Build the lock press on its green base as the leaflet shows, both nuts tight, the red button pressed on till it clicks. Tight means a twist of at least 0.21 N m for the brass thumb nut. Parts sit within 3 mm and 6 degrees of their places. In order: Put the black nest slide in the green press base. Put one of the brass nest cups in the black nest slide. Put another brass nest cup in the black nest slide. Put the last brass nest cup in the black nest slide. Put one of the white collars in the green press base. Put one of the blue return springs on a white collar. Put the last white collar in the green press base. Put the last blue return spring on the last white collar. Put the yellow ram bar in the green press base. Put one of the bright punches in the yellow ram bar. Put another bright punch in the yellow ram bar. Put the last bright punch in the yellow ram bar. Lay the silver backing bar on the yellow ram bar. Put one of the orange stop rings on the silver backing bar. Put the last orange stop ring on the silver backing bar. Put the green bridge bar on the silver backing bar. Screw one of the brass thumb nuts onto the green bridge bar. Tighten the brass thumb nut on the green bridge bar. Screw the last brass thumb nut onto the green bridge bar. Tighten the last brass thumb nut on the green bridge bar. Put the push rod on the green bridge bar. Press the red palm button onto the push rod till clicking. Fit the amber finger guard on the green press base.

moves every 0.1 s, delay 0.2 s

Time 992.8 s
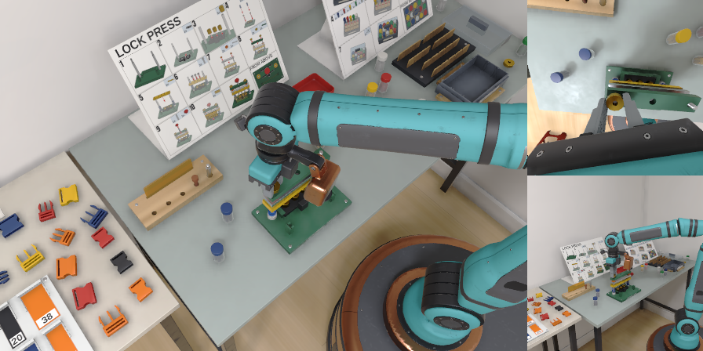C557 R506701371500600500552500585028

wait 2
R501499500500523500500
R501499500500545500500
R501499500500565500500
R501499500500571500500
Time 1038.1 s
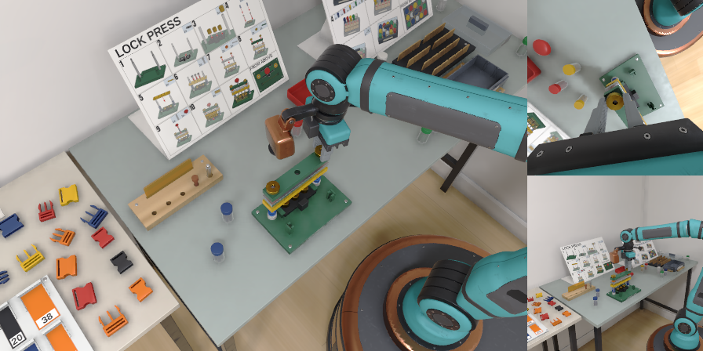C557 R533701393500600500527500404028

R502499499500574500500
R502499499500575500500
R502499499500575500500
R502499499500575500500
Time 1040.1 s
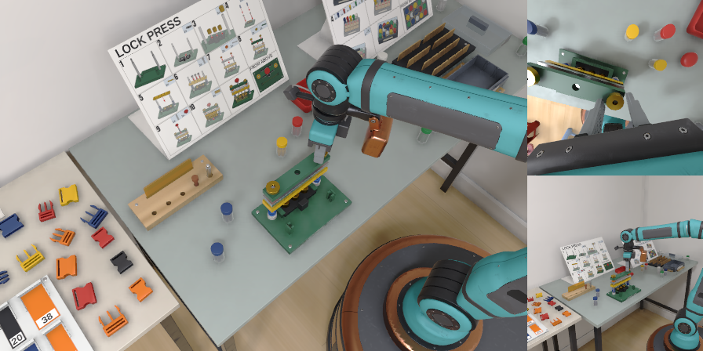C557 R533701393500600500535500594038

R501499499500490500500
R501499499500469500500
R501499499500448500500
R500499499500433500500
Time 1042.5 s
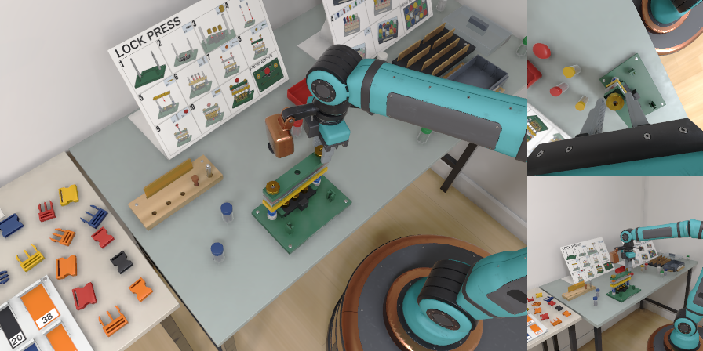C557 R533701393500600500542500409036

R500499500500426500500
R500499500500425500500
R501499500500425500500
R501499499500425500500
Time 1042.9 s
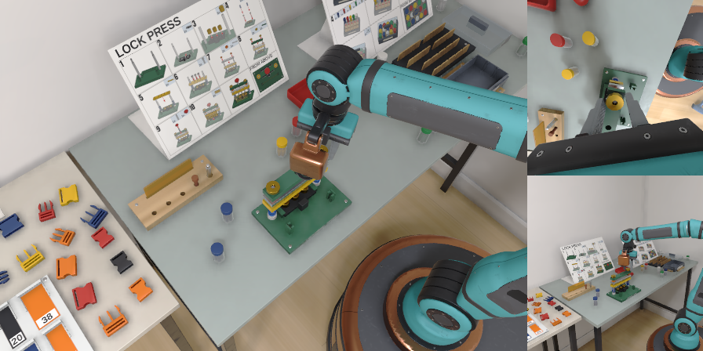C557 R533701393500600500594500467036

R501499499500427499500
R501499499500440499500
R501499500500458499464
R501499500500476500500
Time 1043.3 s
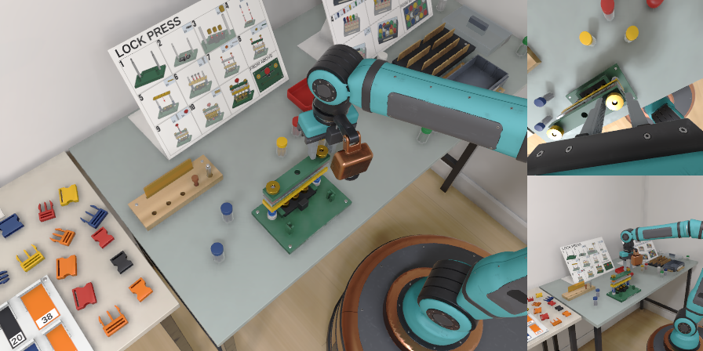C557 R533701393500600500589500545036

hold
hold
hold
hold
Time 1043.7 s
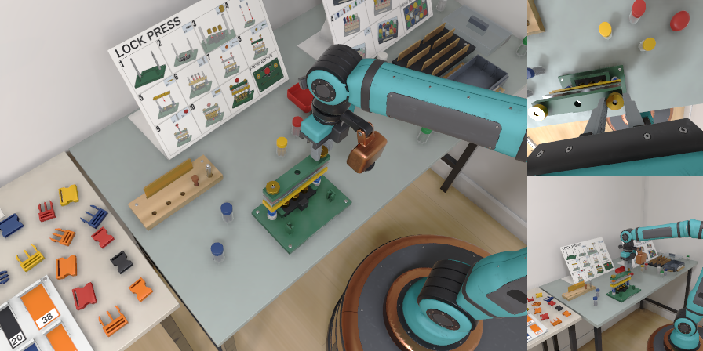C557 R533701393500600500572500569029

R501499500500523500500
R501499500500545500500
R501499500500565500500
R501499500500572500500
R501499500500574500500
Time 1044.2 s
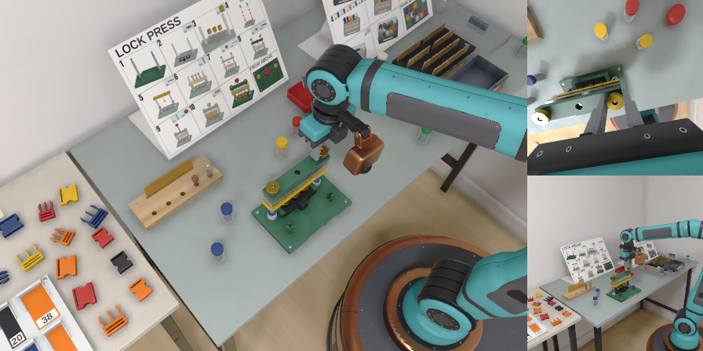C557 R533701393500600500583500556029

R501499500500575500500
R501499500500575500500
R501499500500575500500
R501499500500575500500
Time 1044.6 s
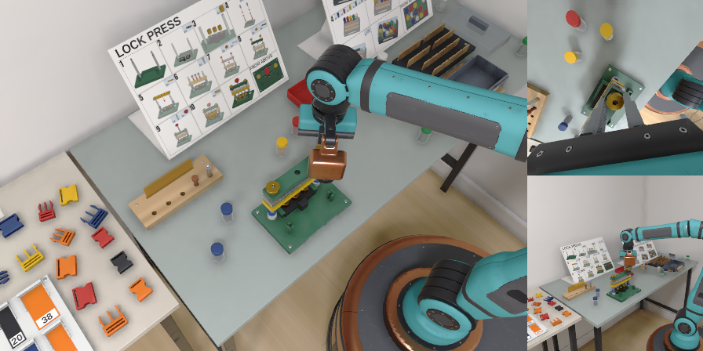C557 R533701393500600500598500482029

R501499500500575500500
R502499500500575500500
R502499500500575500500
R502499500500575500500
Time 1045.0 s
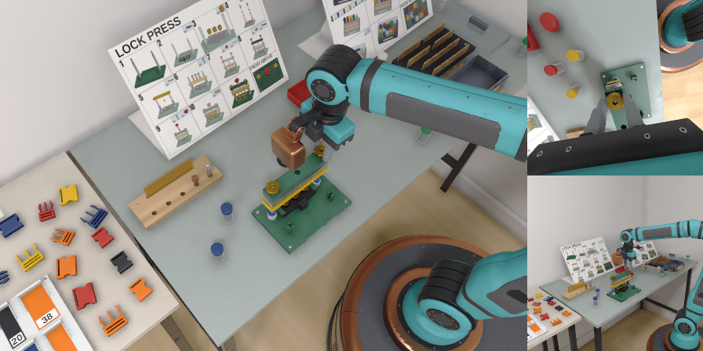C557 R533701393500600500555500416029

R502499500500575500500
R502499499500575500500
R502499499500575500500
R502499499500575500500
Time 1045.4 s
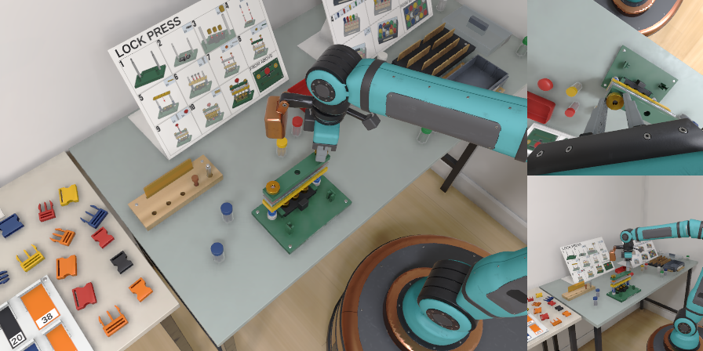C557 R533702393500600500477500403029

R502499499500575500500
R502500499500575500500
R501500499500575500500
R501500499500575500500
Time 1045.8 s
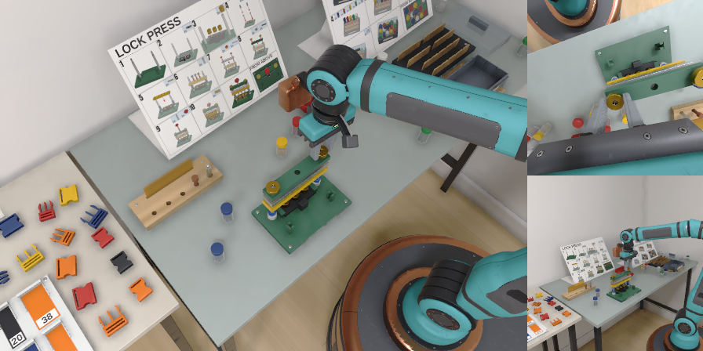C557 R533702394500600500414500449029

R501500499500575500500
R501500499500575500500
R501500499500575500500
R501500499500575500500
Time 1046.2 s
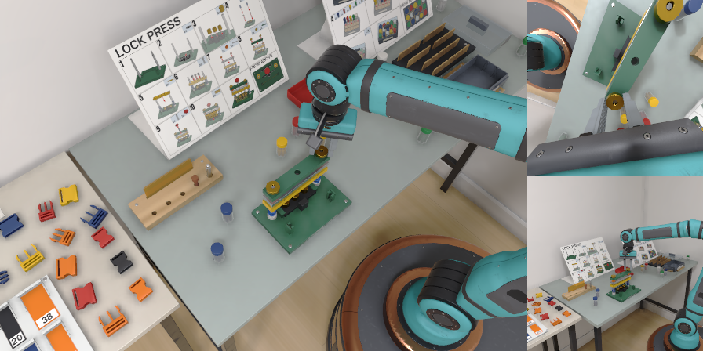C557 R533702394500600500404500527029

R501500499500574500500
R501500499500574500500
R501500499500574500500
R501500499500567500500
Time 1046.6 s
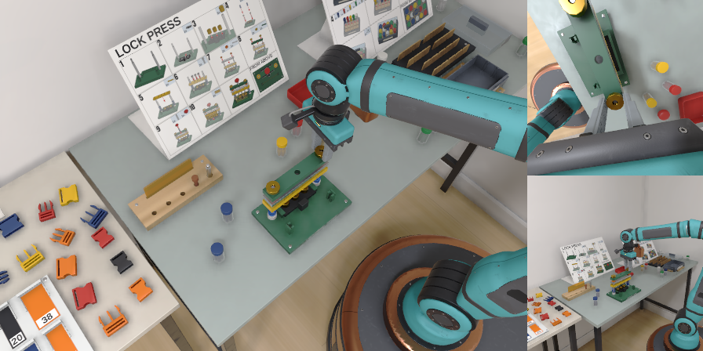C557 R533702393500600500454500589029

R501500499500550500500
R501499500500531500510
R501499500500515500507
hold
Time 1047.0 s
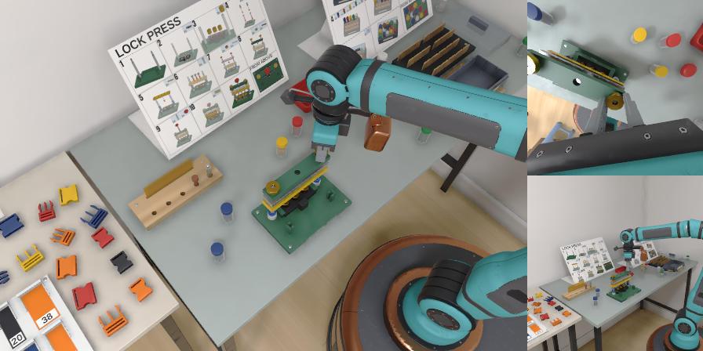C557 R533702393500600500525500597029

hold
R500499499500490501500
R500499499500469501500
R501499499500448500500
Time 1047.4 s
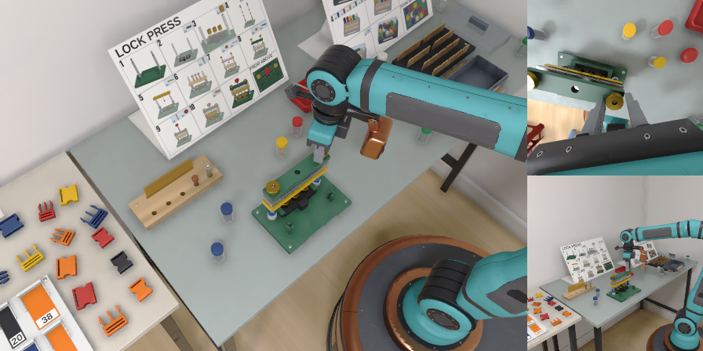C557 R533702394500600500538500593036

R501499499500433500500
R501499500501427500500
R501499500500426500500
R501499500501426500500
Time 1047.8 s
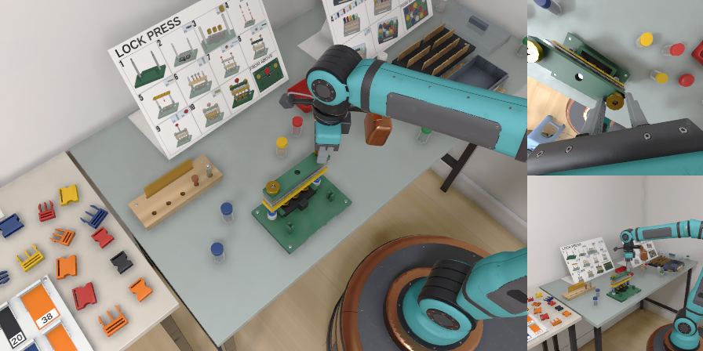C557 R533702393500600500496500600036

R501499499500426500500
R501499499500426500500
R501499499500425500500
R501499500500425501500
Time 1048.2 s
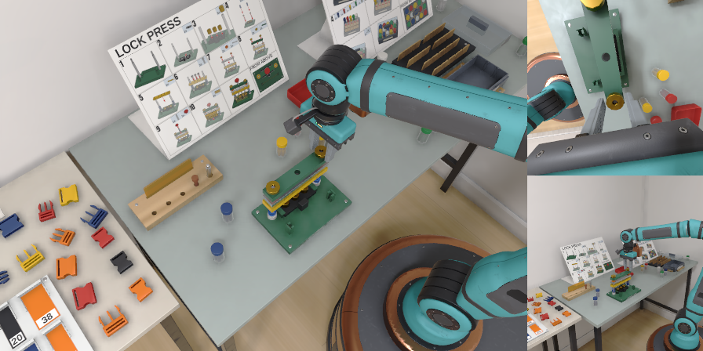C557 R533702394500600500425500566036

R501499500500425501500
R501499500500426501500
R501499499500426500500
R500499499500426500500
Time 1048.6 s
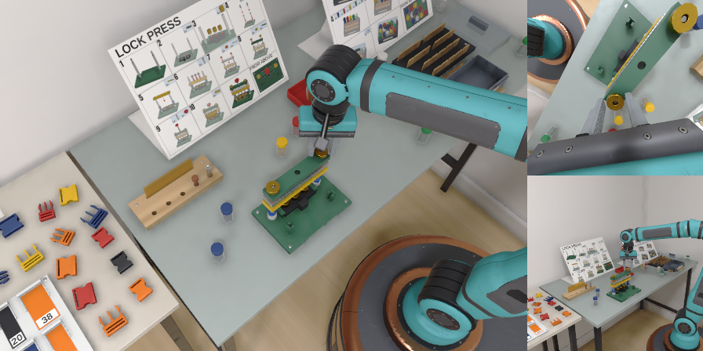C557 R533702393500600500400500491036

R501499499500426500500
R501499500500426501500
R501499500500426501500
R501499500500425501500
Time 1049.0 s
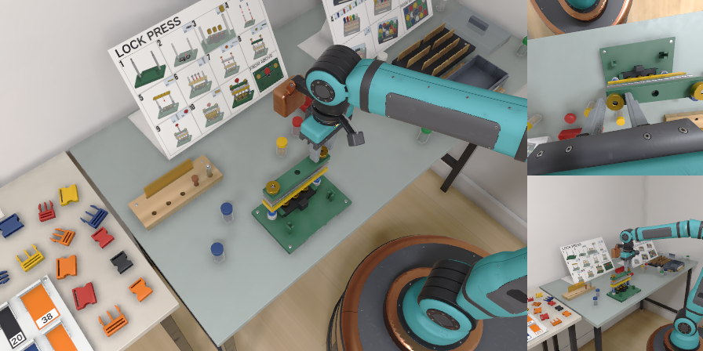C557 R533702393501600500437500422036

R500499499500425500500
R501499499500425500500
R501499499500426500500
R501499500500426500500
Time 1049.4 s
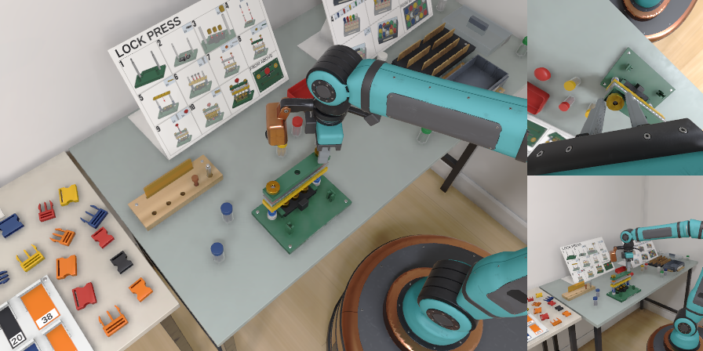C557 R533702393500600500513500401036

R501499500500426500500
R500499500500426500500
R500499500500426500500
R501499500500426500500
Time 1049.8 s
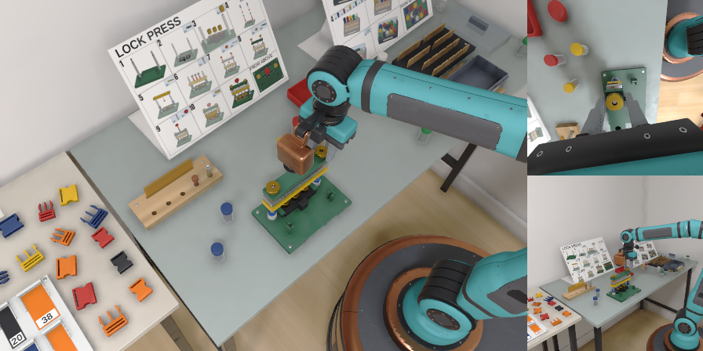C557 R533702393500600500581500441036

R501499500500425500500
R501499499500426499500
R501499499500440499500
R500499499500458499464
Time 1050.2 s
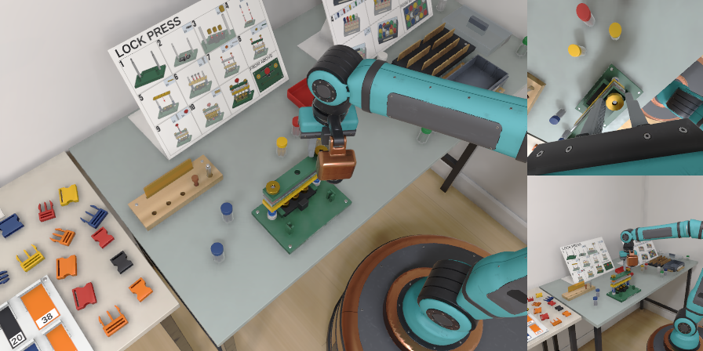C557 R533702393499600500599501517036

R501499500500477500500
hold
R501499500
hold
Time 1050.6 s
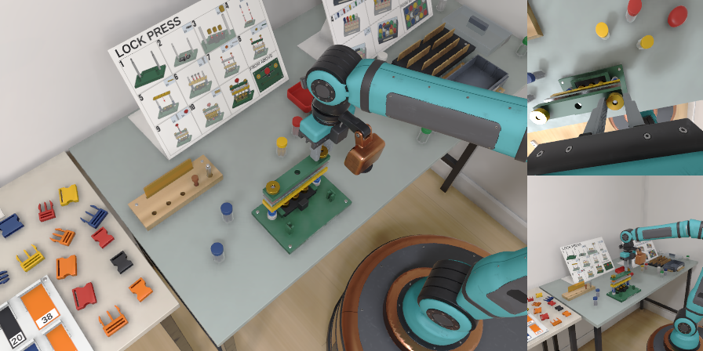C557 R533702393500600500575500566029

hold
R501499500500522500500
R501499500500545500500
R501499500500564500500
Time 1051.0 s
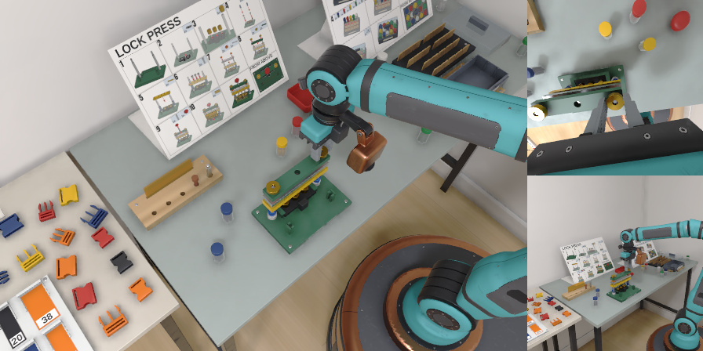C557 R533702393500600500573500569029

R501499500500572500500
R501499500500574500500
R501499500500575500500
R501499500500575500500
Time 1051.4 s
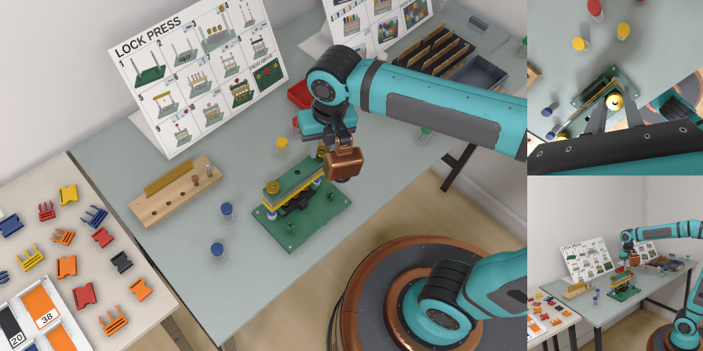C557 R533702393500600500599500512029

R501499500500575500500
R501499500500575500500
R501499500500575500500
R502499500500575500500
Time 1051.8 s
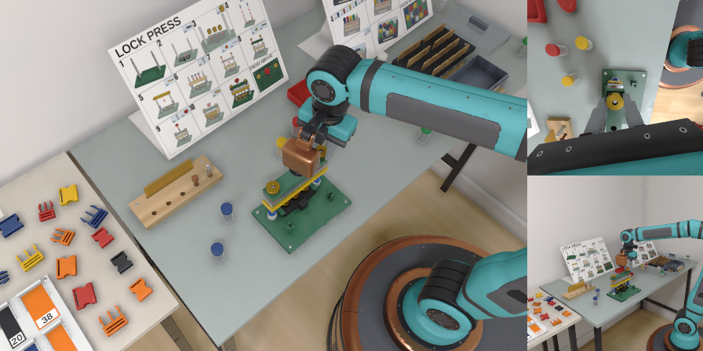C557 R533702393500600500577500436029

R502499500500575500500
R502500500500575500500
R502500500500575500500
R502500499500574500500
